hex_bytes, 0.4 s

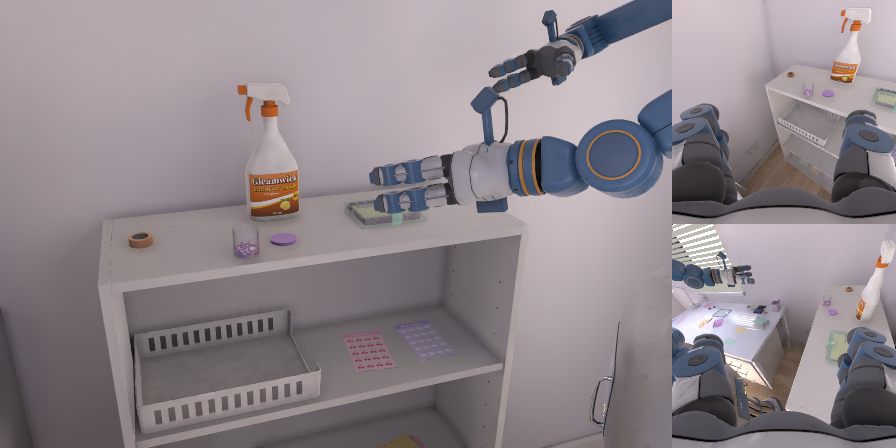R 366 145 1134, -70 25 -66, -62 23 75, 115, tips 0 -71 116, 15 69 118, -15 69 118. L 97 205 670, -82 23 52, 55 6 84, 115, tips 0 72 116, 15 -71 117, -15 -71 117. Camera 1482, 0 37 93, 100 0 0

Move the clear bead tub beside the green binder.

7E3979BF16AD7AD7FC4308008AD7FE8007507FB8007507FB800800800800800800000800800800800800800800800800
